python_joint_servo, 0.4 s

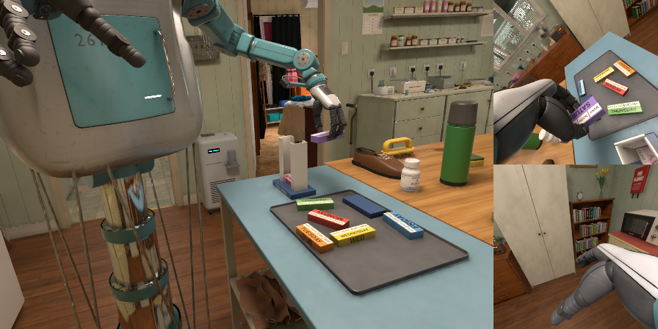R joints 102 32 -108 142 -136 112 7, 412 -147 431, 64 29 -71, 42 -91 0, 96, tips 15 -12 123, 21 106 124, 4 106 125. L joints -66 49 48 109 88 -42 -36, 211 536 210, -3 1 -100, -98 19 3, 31, tips 15 -24 124, 21 -70 125, 4 -71 125. Torso joints 509. Base. Camera 720 -245 416, -71 64 -30, 68 73 -7
right.servo_j([1.781, 0.559, -1.882, 2.477, -2.366, 1.962, 0.116])
right.gripper.move(0.096)
right.move_thumb(0.015, -0.012, 0.123)
right.move_index(0.021, 0.106, 0.124)
right.move_middle(0.004, 0.106, 0.125)
left.servo_j([-1.144, 0.852, 0.837, 1.896, 1.531, -0.734, -0.625])
left.gripper.move(0.031)
left.move_thumb(0.015, -0.024, 0.124)
left.move_index(0.021, -0.070, 0.125)
left.move_middle(0.004, -0.071, 0.125)
torso.move(0.509)
base.move(0.000, 0.000, 0.000)

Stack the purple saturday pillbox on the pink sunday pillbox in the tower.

right.servo_j([1.781, 0.558, -1.882, 2.475, -2.366, 1.962, 0.116])
left.servo_j([-0.991, 0.621, 0.997, 1.763, 1.703, -1.343, -1.449])
left.gripper.move(0.016)
left.move_thumb(0.016, -0.038, 0.121)
left.move_index(0.020, -0.059, 0.123)
left.move_middle(0.004, -0.068, 0.124)
